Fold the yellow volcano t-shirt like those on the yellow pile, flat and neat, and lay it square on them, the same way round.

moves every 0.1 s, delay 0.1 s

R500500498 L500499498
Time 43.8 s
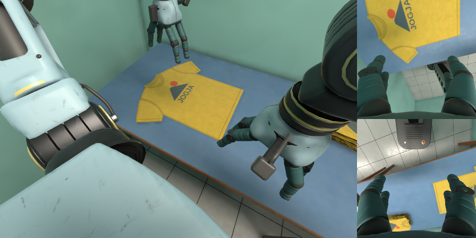C554 R536567277500600500431500572112t519434631i519566631m481566631r481434631e596525230 L491562367500600500570500428112t519566631i519434631m481434631r481566631e428510322 E546554

E491499
E468496
E435491
E400487
E373483
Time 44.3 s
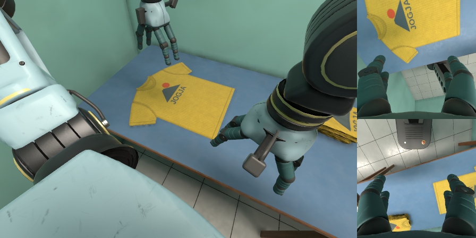C552 R529567281500600500421500561112t519434631i519566631m481566631r481434631e595525244 L471563364500600500579500439112t519566631i519434631m481434631r481566631e416511311 E538553

E356481
E354481
E365482
E390485
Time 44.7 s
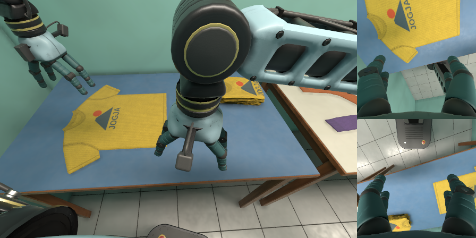C548 R497569288500600500400500508112t519434631i519566631m481566631r481434631e572527293 L403564326500600500600500492112t519566631i519434631m481434631r481566631e386512251 E505548

R501499499 E425490
hold
hold
hold
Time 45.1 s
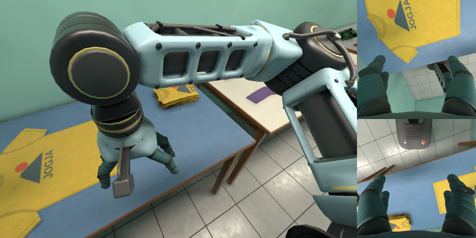C546 R479569284500600500403500476112t519434631i519566631m481566631r481434631e549528312 L378565290500600500597500524112t519566631i519434631m481434631r481566631e385513213 E486546

hold
hold
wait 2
L501500498500499500500
L499501495500496500500
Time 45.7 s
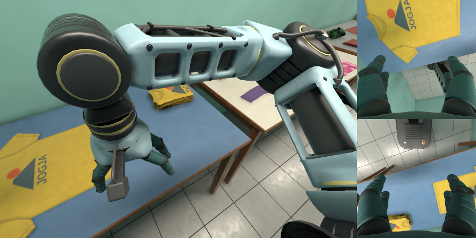C546 R479569284500600500403500475112t519434631i519566631m481566631r481434631e548528313 L378565288500600500597500525112t519566631i519434631m481434631r481566631e386513212 E486546

L496503489500490500500
L493507482500482500500
L492512476500475499500e495514480
L492518471499468498500e493521476
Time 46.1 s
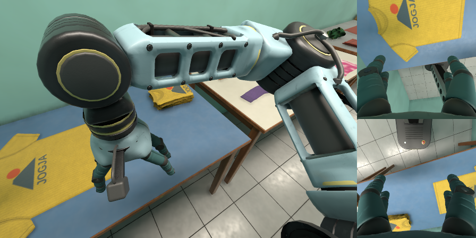C546 R479569284500600500403500475112t519434631i519566631m481566631r481434631e548528312 L375567284501600500591499541112t519566631i519434631m481434631r481566631e385515207 E486546

L496524469498462497500e491527474
L502529470497459496500e490532475
L510534475497457495500e489538478
L520537481496457495500e489542482
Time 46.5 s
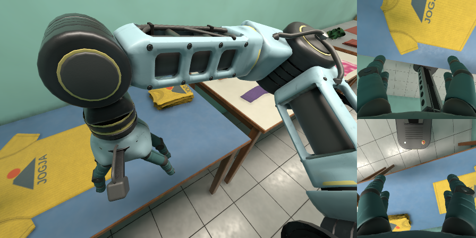C546 R479569284500600500403500475112t519434631i519566631m481566631r481434631e548528313 L374575276505600500569497572112t519566631i519434631m481434631r481566631e383522201 E486546

L529538488495458495500e488546491
L537536496495461496500e488545498
L542531503495464498500e487544507
L546526508496467500500e488538515
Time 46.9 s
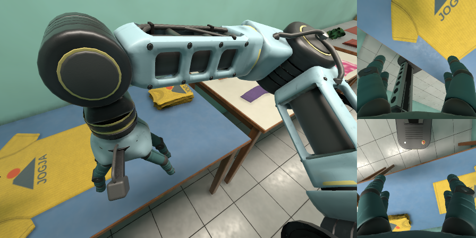C546 R479569284500600500403500475112t519434631i519566631m481566631r481434631e548528313 L385588272511599499524499597112t519566631i519434631m481434631r481566631e378539196 E486546

L546520510496470502500e488533520
L545514510497474504500e490525524
L540509509499478505500e492518525
L535505508500481506500
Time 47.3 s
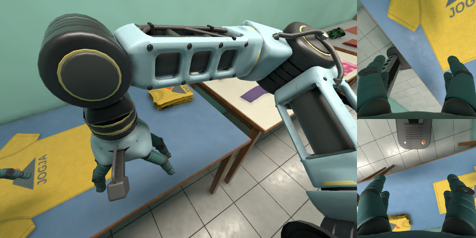C546 R479569284500600500403500475112t519434631i519566631m481566631r481434631e548528313 L399594276507600498493502600112t519566631i519434631m481434631r481566631e375548203 E486546

L528503506501484506500
L522501504501487505500
L515501502501491504500
L509500501
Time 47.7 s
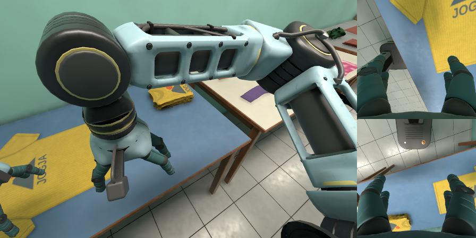C546 R479569284500600500403500475112t519434631i519566631m481566631r481434631e548527312 L407595277501600500477501597112t519566631i519434631m481434631r481566631e374550209 E486546

hold
hold
L502499499
hold
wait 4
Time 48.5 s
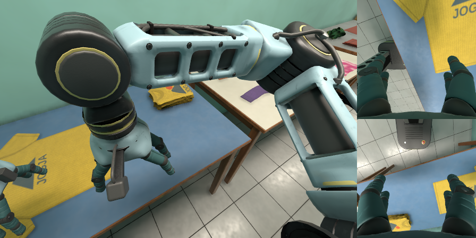C546 R479569284500600500403500475112t519434631i519566631m481566631r481434631e548527313 L408595278500600500475500597112t519566631i519434631m481434631r481566631e374551210 E486546

L502499498
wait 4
R501500499
R498502499500501502500
R492504499498503506500
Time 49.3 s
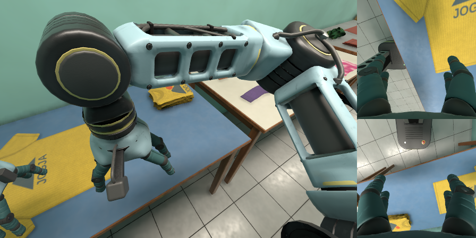C546 R478569284500600500403500476112t519434631i519566631m481566631r481434631e548528313 L408595277500600500475500597112t519566631i519434631m481434631r481566631e374551210 E486546

R483508500496506511500
R474511501494510516500
R465513502492513521500
R457513502490515526500
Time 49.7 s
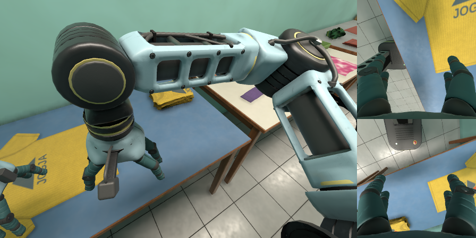C546 R470572284485599495402485485112t519434631i519566631m481566631r481434631e549532314 L408595277500600500475500597112t519566631i519434631m481434631r481566631e374551210 E486546

R450512502487517531500
R445508502483519535500
R442503503480520539500
R443496503476520542500
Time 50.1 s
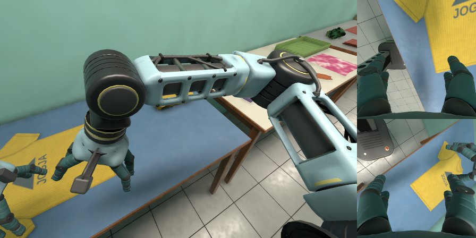C546 R452576285450585486413451510112t519434631i519566631m481566631r481434631e551543317 L408595277500600500475500597112t519566631i519434631m481434631r481566631e374551210 E486546

R447488503472519545500e514555502
R455479501469517548500e518557499
R466470499468513550500e519557495
R480460498471507553500e518555491
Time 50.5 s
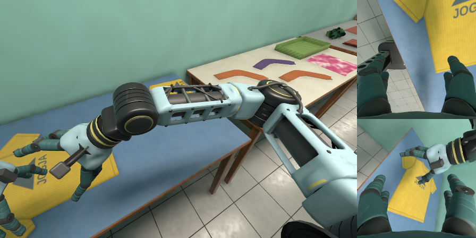C546 R436571285416551479445427540112t519434631i519566631m481566631r481434631e554556317 L408595277500600500475500597112t519566631i519434631m481434631r481566631e374550209 E486546

R494447498483499556500e518544491
R508437494504492557500
R519435485526486555500e509503499
R528446471543481549500e505487503
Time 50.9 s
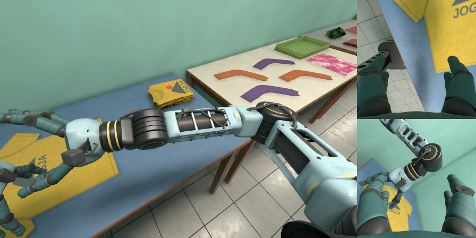C546 R433549284405485472500412548112t519434631i519566631m481566631r481434631e560570315 L408595277501600500475500597112t519566631i519434631m481434631r481566631e374550209 E486546

R534469457554476542500e502479505
R539498448560471532500e501477505
R542527451564468522500e499477504
R543554463566467511500e500475504
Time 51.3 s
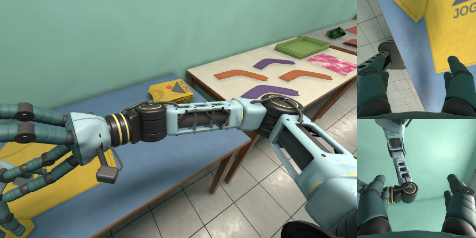C546 R445543269428479434533406494112t519434631i519566631m481566631r481434631e560563316 L408595277501600500475500597112t519566631i519434631m481434631r481566631e374550210 E486546

R543574483566468501500e499476503
R542586506566472492500e498477502
R541588530564477485500e499476502 Le500497500
R541583551562482480500e499475502
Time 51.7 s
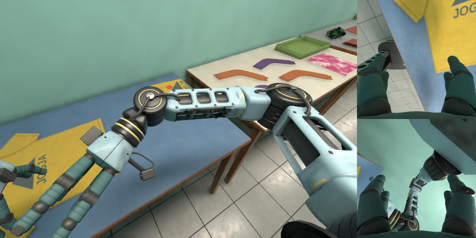C546 R459570267453536419542429444112t519434631i519566631m481566631r481434631e561557317 L408595277500600500475500597112t519566631i519434631m481434631r481566631e374550209 E486546

R540571568558488476500e498477501
R540556577554493475500e498478500
R538539581550498476500e499482500
R536525578544501478500e500482499
